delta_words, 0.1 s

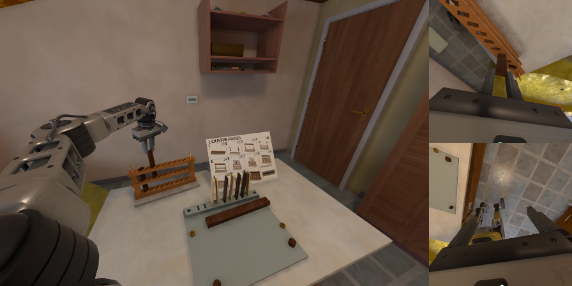R 347 172 -13, 0 100 0, 78 0 -63, 110. L -309 312 599, -15 98 9, -48 1 -88, 24. Base. Head 39 25. Camera 584, 0 42 91, 100 0 0

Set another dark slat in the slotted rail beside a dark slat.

R right 0 L down 24 close 7 B500500500
